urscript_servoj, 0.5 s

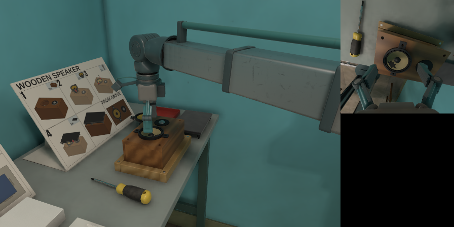R joints 25 92 157 157 0 -92 -44, 751 -329 135, 0 0 -100, 32 -95 0, 94. Torso joints 620. Base. Camera 438 286 466, 34 -85 -40, -93 -37 -1
servoj([0.4371, 1.6123, 0.157, 0.157, -0.0055, -1.6143, -0.7598])
rq_move(5)
set_torso([0.620])
set_base([0.000, 0.000, 0.0000])

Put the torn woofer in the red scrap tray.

servoj([0.4373, 1.5798, 0.157, 0.157, -0.0052, -1.5817, -0.7598])
